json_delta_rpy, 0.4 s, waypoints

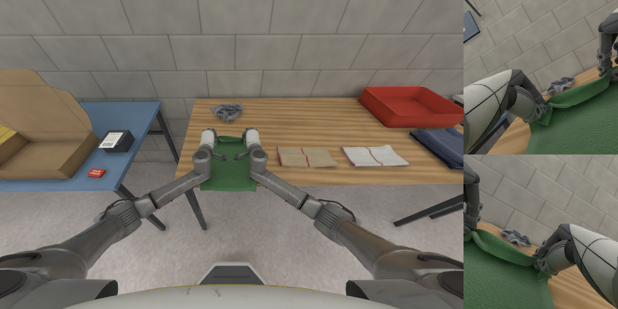R 760 -73 50, 69 13 -71, 72 -7 69, 1, tips 17 41 135, 27 57 136, 10 60 138, -11 52 132. L 754 91 50, 69 -12 -71, -72 -8 -69, 1, tips 18 -44 133, 19 -62 136, 6 -61 136, -11 -55 132. Base. Head 0 49. Camera 134 0 623, 66 0 -75, 0 -100 0

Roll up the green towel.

{"right": {"position": {"x": -15.2, "y": -0.7, "z": -2.5}, "rotation": {"roll": 0.0, "pitch": -0.4, "yaw": 0.0}, "grip": 0.00, "thumb": {"thumb_x": 5.0, "thumb_y": 38.7, "thumb_z": -19.5}, "index": {"index_x": -6.9, "index_y": -21.6, "index_z": -10.4}, "middle": {"middle_x": -4.1, "middle_y": -16.7, "middle_z": -8.6}, "ring": {"ring_x": 0.1, "ring_y": -1.0, "ring_z": -0.4}}, "left": {"position": {"x": -14.7, "y": 0.2, "z": -1.4}, "rotation": {"roll": 0.0, "pitch": -0.4, "yaw": 0.0}, "grip": 0.00, "thumb": {"thumb_x": 3.0, "thumb_y": -29.8, "thumb_z": -15.0}, "index": {"index_x": 2.3, "index_y": 21.1, "index_z": -8.9}, "middle": {"middle_x": -0.5, "middle_y": 10.8, "middle_z": -5.4}, "ring": {"ring_x": 0.0, "ring_y": -0.3, "ring_z": 0.0}}, "base": {"forward": -0.1, "left": -0.2, "turn_left": 0.0}}
